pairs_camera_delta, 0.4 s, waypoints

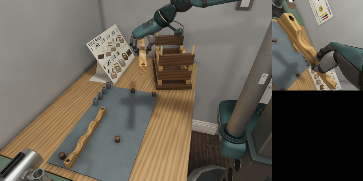R 23 -160 697, -4 57 82, -100 -3 -4, 18, tips 15 28 125, 22 61 125, 4 62 125. Base. Camera 1403, -3 -80 -60

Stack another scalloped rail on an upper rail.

position x=+0 y=+0 z=+0 rotation rx=-0.1 ry=+0.2 rz=+0.3 grip=-15 thumb thumb_x=+1 thumb_y=+24 thumb_z=-8 index index_x=-1 index_y=-13 index_z=-5 middle middle_x=+0 middle_y=-9 middle_z=-4 | base forward=+126 left=+0 turn_left=-0.3
